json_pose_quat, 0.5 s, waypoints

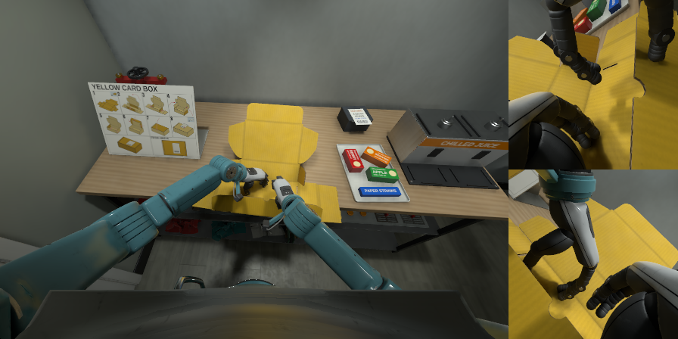R 433 -82 825, 26 3 -97, 96 12 26, 52, tips 14 13 125, 21 80 125, 4 81 125. L 492 -5 777, 1 0 -100, -54 84 0, 53, tips 16 -14 124, 21 -83 125, 4 -81 125. Base. Head 0 54. Camera 115 0 1431, 58 0 -81, 0 -100 0
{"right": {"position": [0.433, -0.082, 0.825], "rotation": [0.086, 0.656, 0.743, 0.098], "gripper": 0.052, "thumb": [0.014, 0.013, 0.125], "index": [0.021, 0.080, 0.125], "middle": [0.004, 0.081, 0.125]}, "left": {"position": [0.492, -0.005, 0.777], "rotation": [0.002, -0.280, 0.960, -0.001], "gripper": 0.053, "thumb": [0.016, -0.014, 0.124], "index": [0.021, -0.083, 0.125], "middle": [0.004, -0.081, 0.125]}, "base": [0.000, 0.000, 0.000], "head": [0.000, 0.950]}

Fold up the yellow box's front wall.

{"right": {"position": [0.455, -0.085, 0.793], "rotation": [0.075, 0.663, 0.740, 0.087], "gripper": 0.041, "thumb": [0.016, 0.021, 0.124], "index": [0.021, 0.080, 0.126]}, "left": {"position": [0.489, -0.001, 0.767], "rotation": [-0.002, -0.279, 0.960, 0.008], "thumb": [0.014, -0.013, 0.124], "index": [0.021, -0.081, 0.126], "middle": [0.004, -0.082, 0.126]}}
